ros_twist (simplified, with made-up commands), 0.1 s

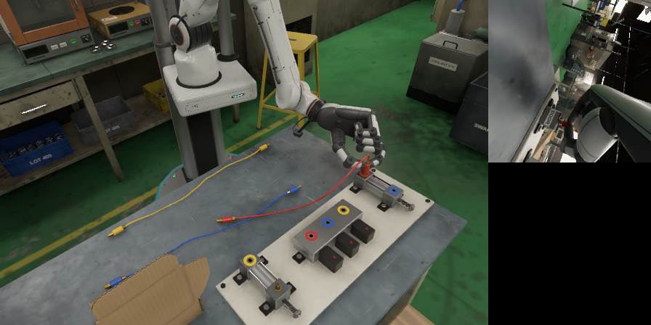R 718 268 900, 94 -18 -30, 19 98 0, 0, tips 25 52 154, 26 79 157, 9 64 88, -14 62 80, -31 60 72. Base. Camera 1202 -216 1476, -72 23 -65, 36 93 -6

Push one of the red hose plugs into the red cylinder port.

twist: {linear: {x: -0.011, y: -0.004, z: -0.007}, angular: {x: 0.00, y: 0.00, z: 0.00}}
gripper: {position: 0.000}
thumb: {thumb_x: 0.000, thumb_y: 0.000, thumb_z: 0.000}
index: {index_x: 0.000, index_y: 0.000, index_z: 0.000}
middle: {middle_x: 0.000, middle_y: 0.000, middle_z: 0.000}
ring: {ring_x: 0.000, ring_y: 0.000, ring_z: 0.000}
little: {little_x: 0.000, little_y: 0.000, little_z: 0.000}
cmd_vel: {linear: {x: 0.000, y: 0.000}, angular: {z: 0.00}}
